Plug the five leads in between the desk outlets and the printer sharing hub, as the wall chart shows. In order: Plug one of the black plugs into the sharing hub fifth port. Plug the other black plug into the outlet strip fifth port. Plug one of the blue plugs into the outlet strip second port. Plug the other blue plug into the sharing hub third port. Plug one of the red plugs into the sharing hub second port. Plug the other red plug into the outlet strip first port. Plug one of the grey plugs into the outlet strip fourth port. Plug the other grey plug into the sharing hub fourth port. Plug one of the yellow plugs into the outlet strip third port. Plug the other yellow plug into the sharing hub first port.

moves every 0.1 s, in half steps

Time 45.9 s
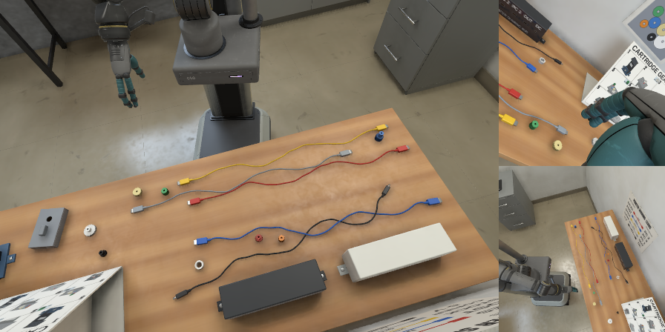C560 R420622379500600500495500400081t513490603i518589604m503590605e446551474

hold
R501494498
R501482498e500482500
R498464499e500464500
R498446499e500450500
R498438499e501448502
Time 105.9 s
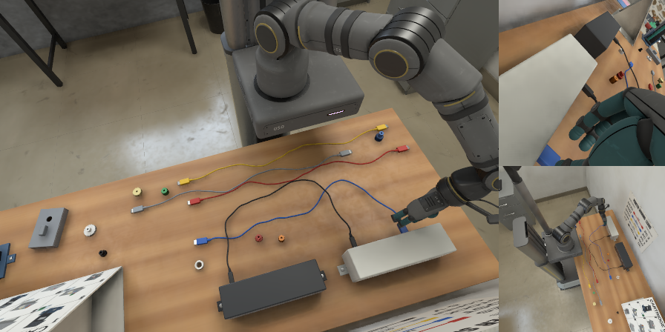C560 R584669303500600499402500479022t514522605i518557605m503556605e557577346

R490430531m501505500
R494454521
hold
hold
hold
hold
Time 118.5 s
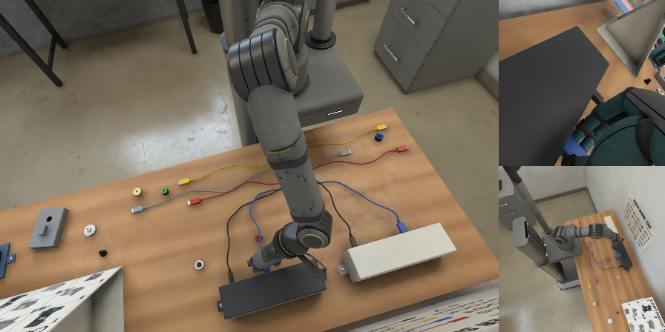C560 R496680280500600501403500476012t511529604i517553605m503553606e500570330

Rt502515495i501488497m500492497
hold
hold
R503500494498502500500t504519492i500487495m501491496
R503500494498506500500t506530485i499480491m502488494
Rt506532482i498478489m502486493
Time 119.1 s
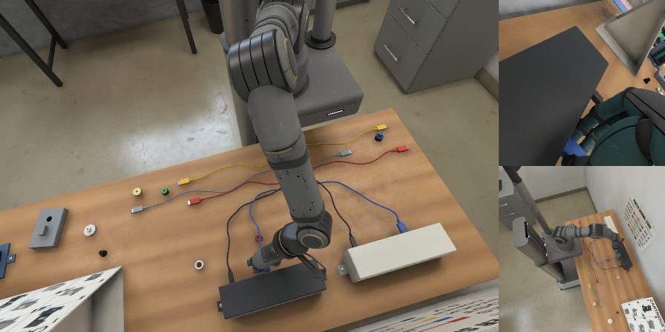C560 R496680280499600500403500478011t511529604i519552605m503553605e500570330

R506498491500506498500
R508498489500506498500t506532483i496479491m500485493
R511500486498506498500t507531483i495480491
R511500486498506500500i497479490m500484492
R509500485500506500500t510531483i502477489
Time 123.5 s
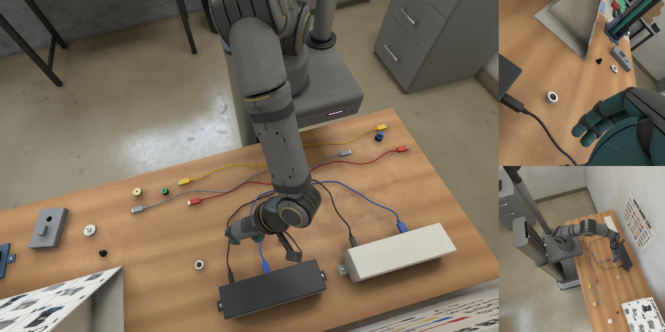C560 R485660292500600500400500506031t513518605i517561605m503561605e496554341

R443494553500546500500
R443496553500546500500
R443496553500546500500
R445496553502546500500
R446496551502544500500
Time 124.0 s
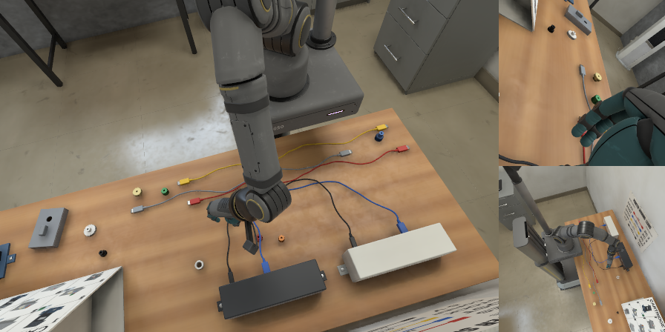C560 R473659304500600500408500539031t513518605i517561605m503561605e492552345

R444498551500544500500
R442498552500544500500
R442500552500546500500e466502518
R443500553500546500500
R446500551500546500500
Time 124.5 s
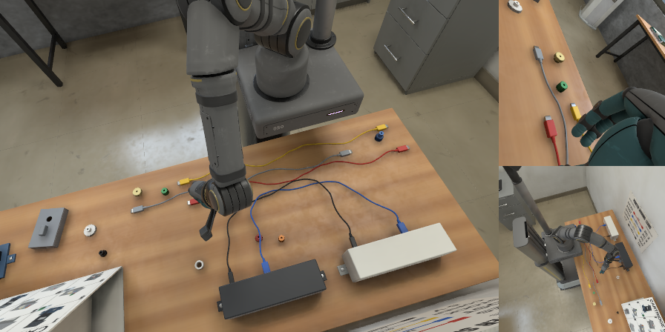C560 R460659315500600500427500568031t513518605i517561605m503561605e485551348

R451498546502544500500
R456498541502544500500
R461498535500544500500
R463500534500546500500
R464508532500546502500
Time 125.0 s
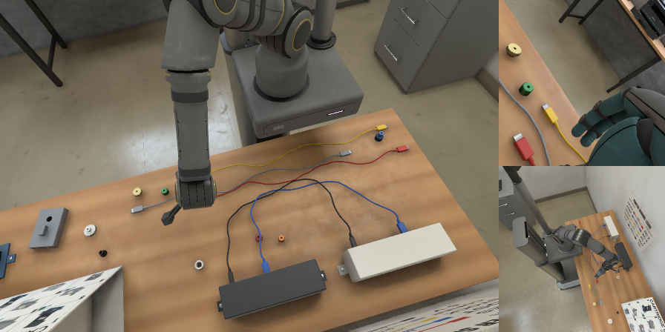C560 R451659324500600500454500589031t513518605i517561605m503561605e480553351

R466520530500544500500
R471546527500538500500
R476568522500532500500
R485572514500520500500
R491556506
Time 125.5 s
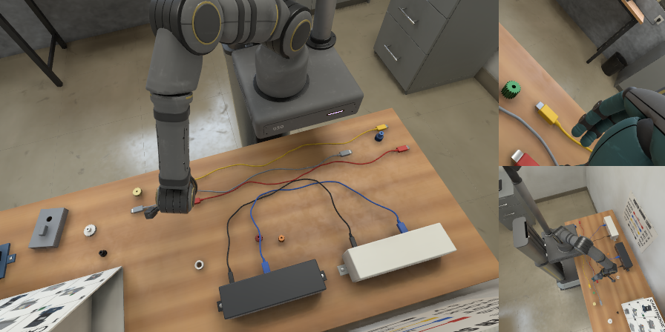C560 R445670329500600500477500597031t513518605i517561605m503561605e473561349

R498532502
R500514500500500502500
hold
hold
hold
R500512498
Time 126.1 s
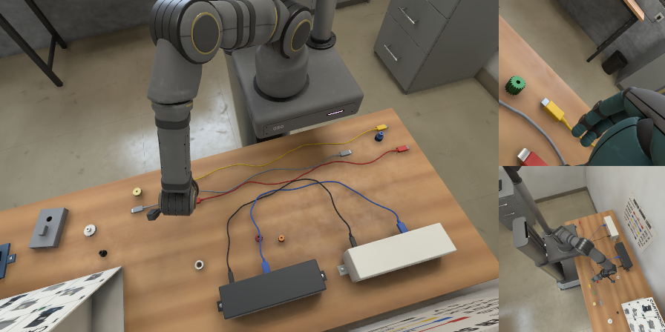C560 R445673329499600500478499597031t513518605i517561605m503561605e472564348

R500528498
R500548498
R500558498
R500558498
R500550498500502500500
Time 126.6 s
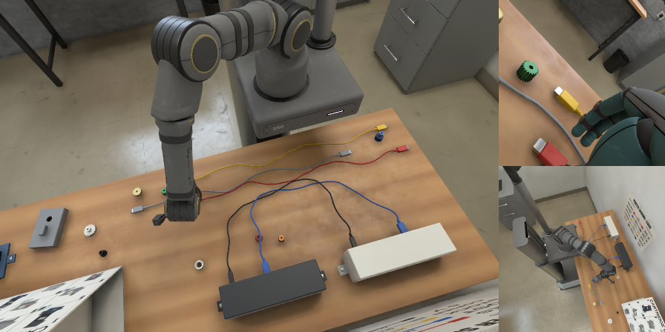C560 R445683329499600501478499597031t513518605i517561605m503561605e470572345

R502536500
R500524500
R500512500
hold
hold
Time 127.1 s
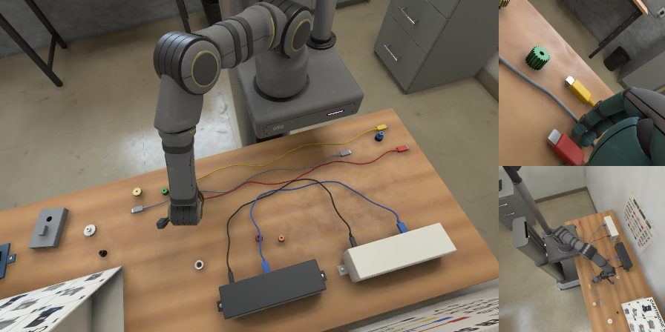C560 R445688329499600501479499598031t513518605i517561605m503561605e469576343

Rt500504500i500497500m500497500
Rt500506500i500495500m500495500
Rt500506500m500495500
Rt500505500i501495500m500495500
Rt500504500i501495500m500495500
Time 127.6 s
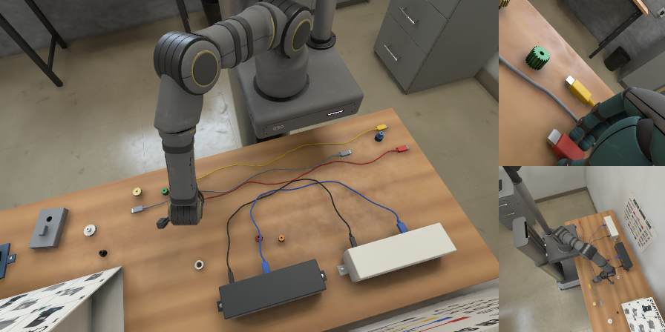C560 R445688329499600501479499598018t513524605i518555605m503555605e470576343

Rt500505500i500495500m500495500
Rt500505500i500495500m500495500
Rt500501500i500499500m500499500
Rt501508497i500495498m500498498
Rt501515495i499492497m500496498
Rt502519493i499489496m500494497
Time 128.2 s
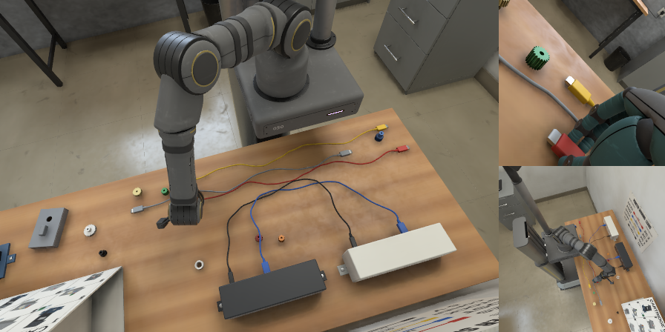C560 R445688329499600501479499598013t513527604i518552605m503552605e470576343

Rt501517494
Ri500488496m501493497
hold
hold
R502474498500498500500
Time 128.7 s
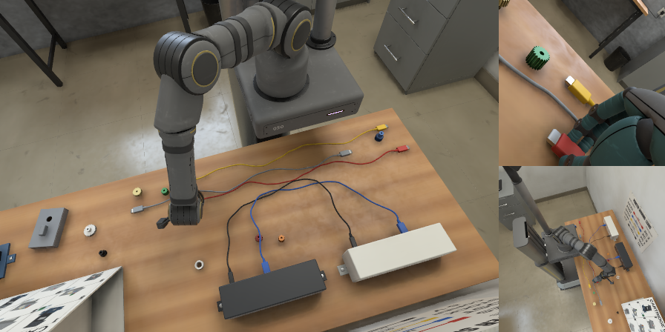C560 R445688329499600501479499598012t513527604i519551605m504552605e470576343

R505446497498494498500
R514418490498482498500
R523412484500472500500
R530426479502462500500
R535446476502458500500
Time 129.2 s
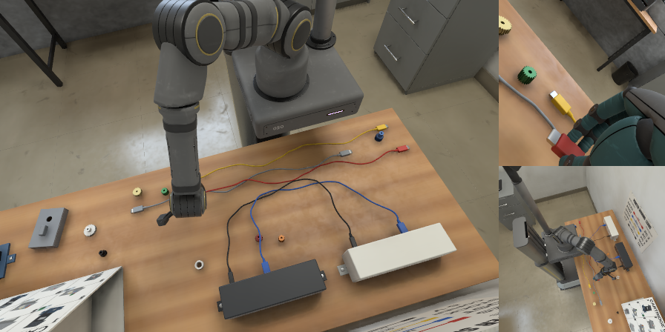C560 R448673327500600500464500593012t513527604i519551605m504552605e474563347

R540460473500456498500t502517494i498489496
R544462472500456500500
R551458467500456500500
R556454464500456500500
R561460458502456500500
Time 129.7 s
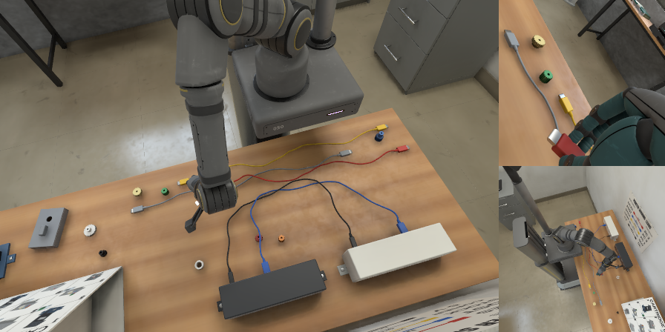C560 R458664320500600500435500576012t513527604i517551605m504552605e482554348

R565468455502456500500
R570482454500456500500
R570492454500456500500
R572498452500456498500
R574500451500456498500
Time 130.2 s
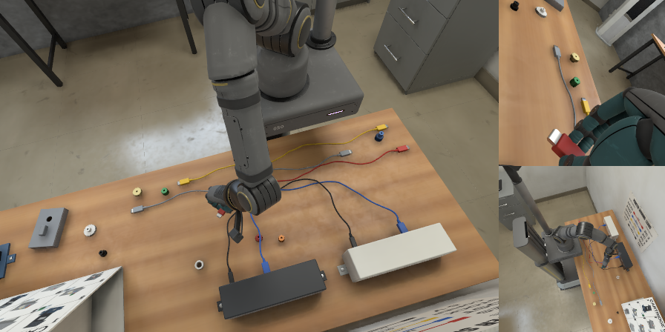C560 R473660310500600500414500550012t513527604i517551605m504552605e490551346

R574502451500456500500
R572502450498456500500
R570504454500456500500
R567502455500454500500
R563502459500454500500
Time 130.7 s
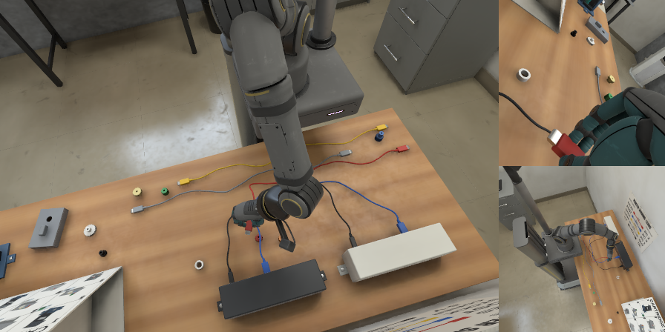C560 R489661300500600501402500519012t513527604i517551605m504552605e497552342

R560502460498456500500
R558508462498456498500
R556520462500456498500
R549546466500460500500
R540570473500468500500
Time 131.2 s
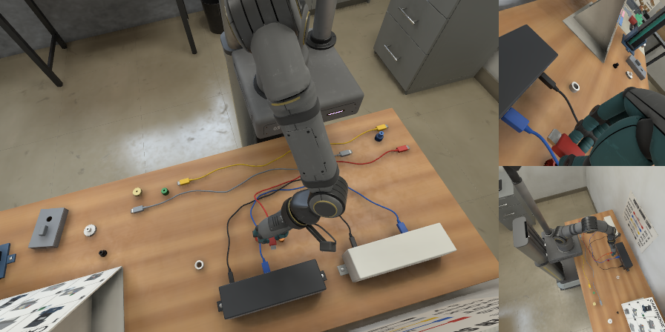C560 R502664292500600501401500485012t513527604i517551605m504552605e502555339

R526578480498480500500
R515570484498488500500
R507552485
R505534485500498500500
R502518490
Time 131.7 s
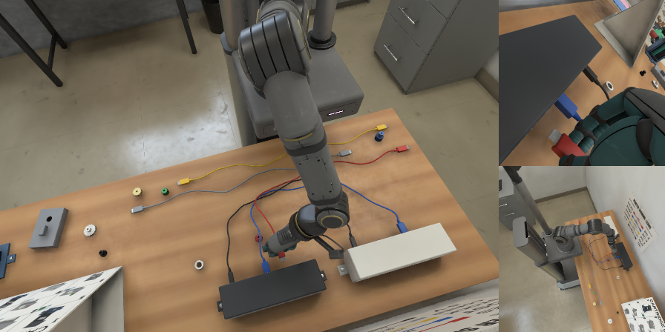C560 R506678288500600500403500475012t513527604i517551605m504552605e505566332

hold
hold
hold
R500500488
R500502480
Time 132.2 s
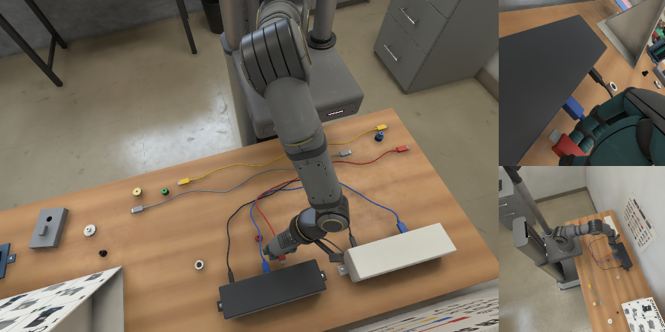C560 R506679286500600500403500476012t513527604i517551605m504552605e505567331

R502502476
R501502482
R502500488
R503498492
R505496495
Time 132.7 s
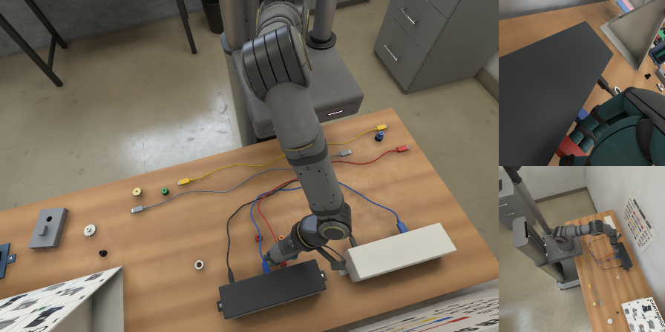C560 R506679283500600500403500476012t512527604i517552605m504552605e505569330

R507496495
R509496498
R509496498
R505500495
R499504492t502517494i500488496m499495499
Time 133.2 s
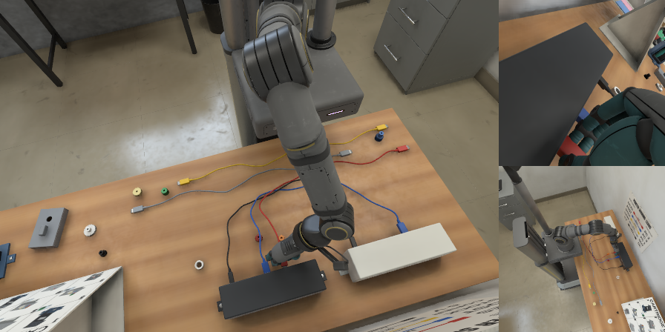C560 R507679283500600501403500476012t513528604i517552605m504552605e506569330

hold
hold
hold
R501500494498504500500t504521492i500486495m501492497
R501500494498506500500t506531484i499479490m501488494
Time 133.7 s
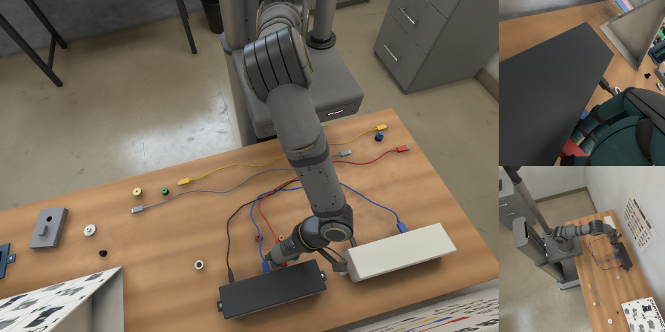C560 R507679283500600500403500477012t511528604i518552605m503552606e506570330

R503500494500506500500t506534482i499477489m501487494
R503500492500506500500m501486494
R506500489500506500500t507534481
R506500487498508500500i498477489
R509500485498508498500
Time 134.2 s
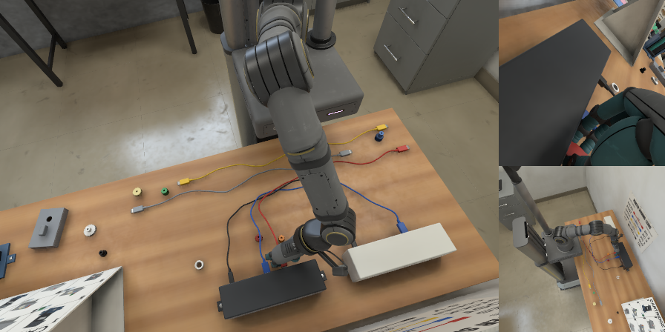C560 R507679282499600500402499482011t510529604i519551605m501553606e506571329

R509500483498506498500
R508500481
R508500481
R508498481t511533482m503484492
R506498481t509533482i497477489m503485493
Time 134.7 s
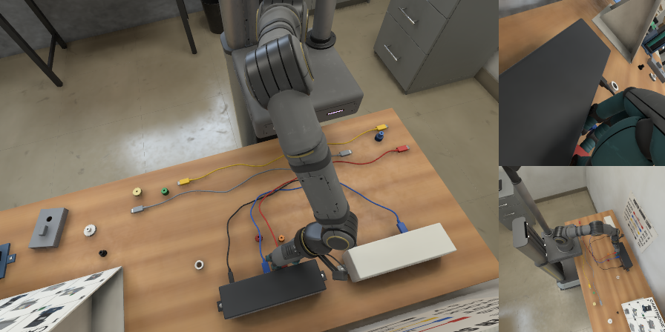C560 R507679281499600501401500485010t508529603i520551605m502554606e506572329

R506500481
hold
hold
R506498489
hold
